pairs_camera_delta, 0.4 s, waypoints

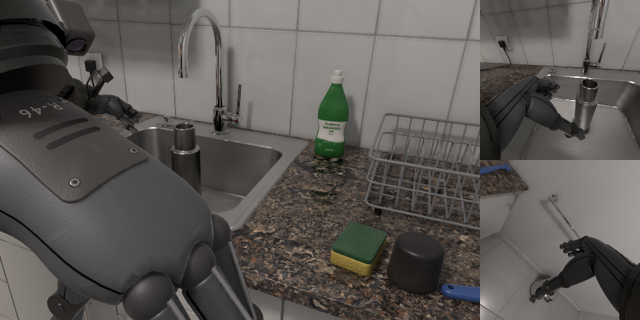R -37 83 162, -1 91 41, 91 18 -37, 81, tips 13 -10 103, 18 89 104, 3 90 105, -11 90 102. L -241 -85 889, 68 59 43, 19 43 -88, 81, tips 12 11 103, 17 -89 104, 4 -90 105, -11 -90 102. Camera 405, 1 -91 -41

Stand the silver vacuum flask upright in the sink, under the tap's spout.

R: position x=+0 y=+0 z=+0 | L: position x=-8 y=+3 z=-13 rotation rx=-0.1 ry=+0.1 rz=+0.0 thumb thumb_x=+0 thumb_y=+0 thumb_z=+0 index index_x=+0 index_y=-1 index_z=+0 middle middle_x=+0 middle_y=-1 middle_z=+0 ring ring_x=+0 ring_y=+1 ring_z=+0
